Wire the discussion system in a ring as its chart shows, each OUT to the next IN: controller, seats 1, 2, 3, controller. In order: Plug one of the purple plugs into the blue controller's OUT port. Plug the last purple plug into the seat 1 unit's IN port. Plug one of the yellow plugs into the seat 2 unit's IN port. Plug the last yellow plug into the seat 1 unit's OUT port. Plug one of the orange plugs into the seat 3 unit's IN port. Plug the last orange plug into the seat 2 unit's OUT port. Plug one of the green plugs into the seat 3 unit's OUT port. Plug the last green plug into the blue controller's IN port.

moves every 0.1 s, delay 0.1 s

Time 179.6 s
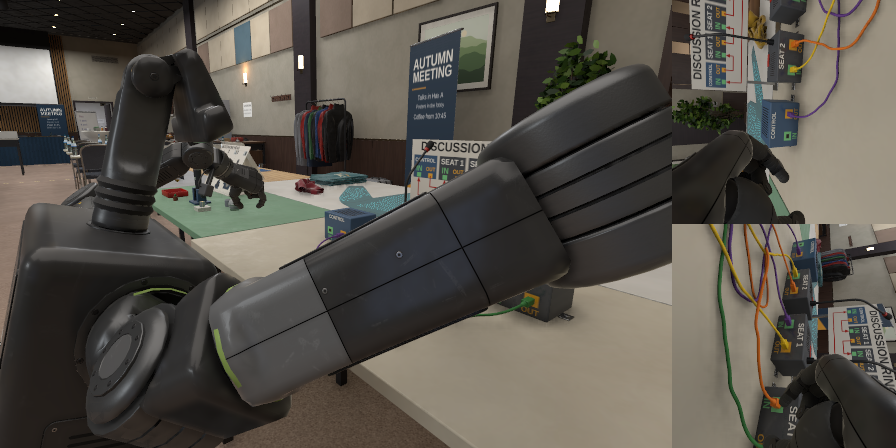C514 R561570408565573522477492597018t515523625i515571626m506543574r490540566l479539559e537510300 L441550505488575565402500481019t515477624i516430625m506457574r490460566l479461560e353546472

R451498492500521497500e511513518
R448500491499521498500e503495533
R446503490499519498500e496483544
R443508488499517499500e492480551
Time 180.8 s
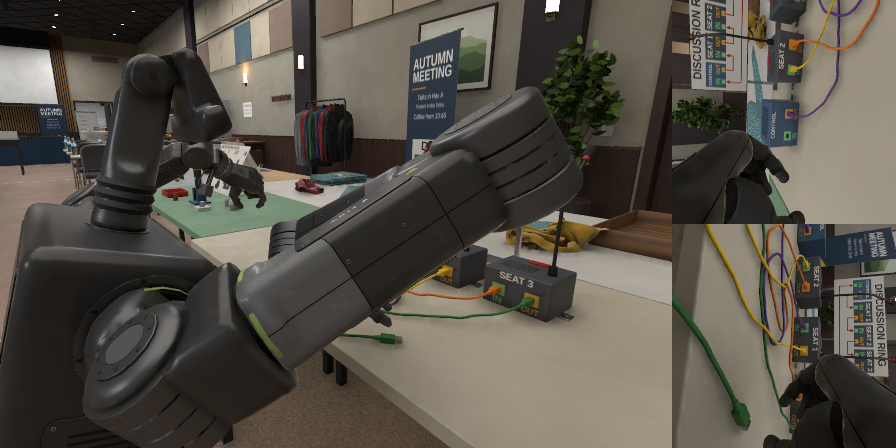C514 R521577399571571495514493599018t515523625i515571626m506543574r490540566l479539559e536507330 L441550505488575565402500481019t515477624i516430625m506457574r490460566l479461560e353546472

R499508499
R498517500
R498523500
R499521500
R499518499500500500500
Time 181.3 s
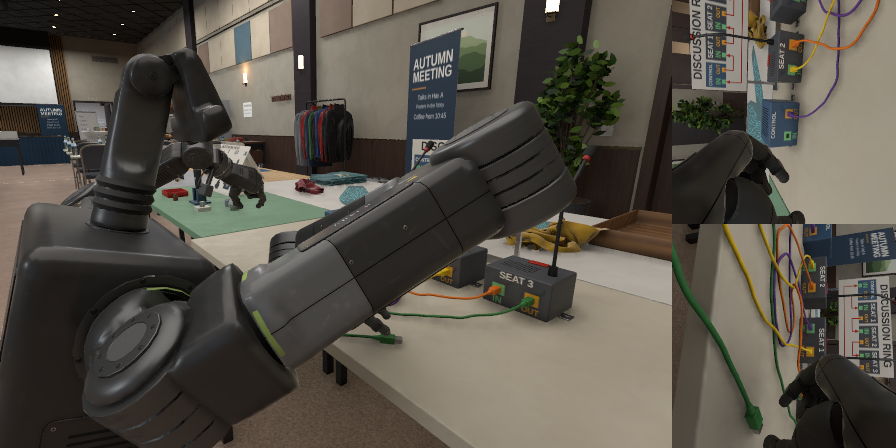C514 R520582400571571495514493599018t515523625i515571626m506543574r490540566l479539559e537510334 L441551505488575565402500481019t515477624i516430625m506457574r490460566l479461560e353546472

R499515498e500507511
R500509498e499503507
Re499500503
Rt502500500
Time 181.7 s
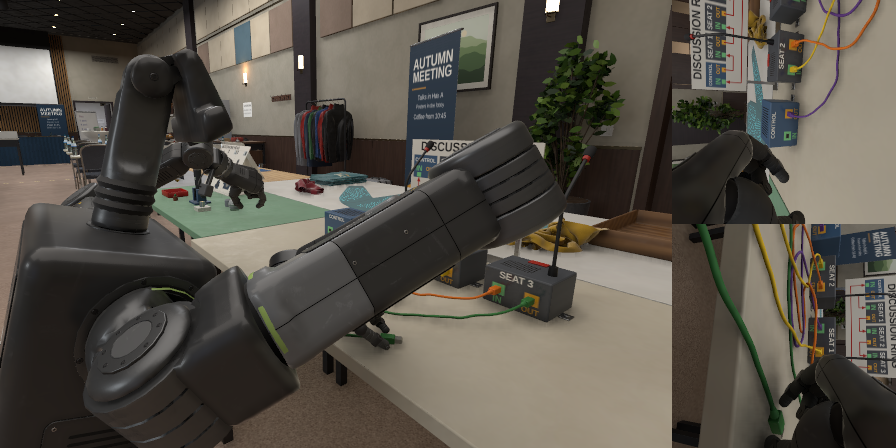C514 R520588400571570495514493599018t513524624i515571626m506543574r490540566l479539559e537513338 L441550505488575565402500481019t515477624i516430625m506457574r490460566l479461560e353546472

Rt502503500i500496500
Rt502505500i500494500
Ri500494500
Rt503505500i501493500
